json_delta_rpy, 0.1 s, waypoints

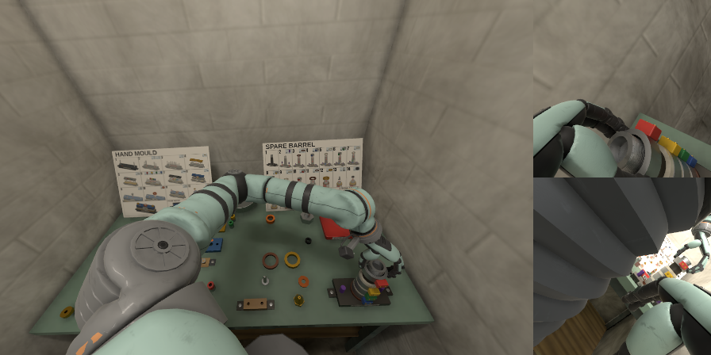R 155 -175 13, 24 27 -93, 51 78 36, 81, tips 13 -10 103, 18 89 104, 3 90 105. L 418 35 160, -4 -2 -100, -45 89 0, 47, tips 14 -9 105, 20 -68 106, 5 -68 105. Base. Head 45 36. Camera 91 62 637, 53 57 -63, 70 -71 -5

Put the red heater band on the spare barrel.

{"right": {"position": {"x": -0.1, "y": 0.0, "z": 0.0}, "rotation": {"roll": 0.5, "pitch": 0.4, "yaw": 0.3}, "thumb": {"thumb_x": -0.1, "thumb_y": 0.1, "thumb_z": 0.0}}, "left": {"position": {"x": -0.5, "y": -0.1, "z": -18.6}, "rotation": {"roll": 0.0, "pitch": -0.1, "yaw": 0.0}, "grip": 0.39, "thumb": {"thumb_x": 1.1, "thumb_y": -18.0, "thumb_z": -2.1}, "index": {"index_x": -1.1, "index_y": 9.1, "index_z": -1.0}, "middle": {"middle_x": 0.0, "middle_y": 8.3, "middle_z": -1.1}}, "head": {"pan": -1.0, "tilt": 0.0}}
